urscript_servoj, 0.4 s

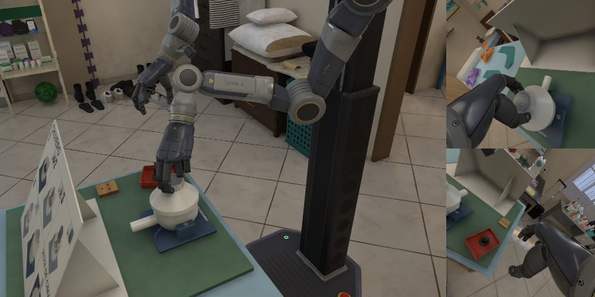R joints 58 89 -125 119 26 -53 92, 431 -210 216, 1 0 -100, 100 0 1, 68, tips 15 5 124, 24 89 126, 7 88 126, -10 40 66, -22 39 59. L joints -55 26 33 80 -48 -87 66, 500 80 152, 0 0 -100, -67 -74 0, 48, tips 15 -15 124, 24 -79 125, 7 -78 125, -10 -40 59, -21 -40 53. Torso joints 737. Base. Camera 717 771 666, -39 -76 -52, -88 47 -3
servoj([1.0091, 1.5620, -2.1803, 2.0767, 0.4576, -0.9198, 1.6027]) # right
rq_move(74) # right
set_thumb([0.015, 0.005, 0.124]) # right
set_index([0.024, 0.089, 0.126]) # right
set_middle([0.007, 0.088, 0.126]) # right
set_ring([-0.010, 0.040, 0.066]) # right
set_little([-0.022, 0.039, 0.059]) # right
servoj([-0.9546, 0.4564, 0.5830, 1.3921, -0.8453, -1.5183, 1.1522]) # left
rq_move(128) # left
set_thumb([0.015, -0.015, 0.124]) # left
set_index([0.024, -0.079, 0.125]) # left
set_middle([0.007, -0.078, 0.125]) # left
set_ring([-0.010, -0.040, 0.059]) # left
set_little([-0.021, -0.040, 0.053]) # left
set_torso([0.737])
set_base([0.000, 0.000, 0.0000])

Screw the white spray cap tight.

servoj([1.0118, 1.5612, -2.1821, 2.0761, 0.4550, -0.9171, 1.6024]) # right
rq_move(73) # right
set_thumb([0.015, 0.006, 0.124]) # right
set_index([0.024, 0.088, 0.126]) # right
set_ring([-0.010, 0.041, 0.065]) # right
set_little([-0.021, 0.039, 0.059]) # right
servoj([-0.7900, 0.2349, 0.5247, 1.6356, -0.2586, -1.2084, 0.2181]) # left
rq_move(166) # left
set_thumb([0.016, -0.036, 0.120]) # left
set_index([0.023, -0.067, 0.123]) # left
set_middle([0.006, -0.069, 0.123]) # left
set_ring([-0.010, -0.041, 0.056]) # left
set_little([-0.021, -0.041, 0.051]) # left
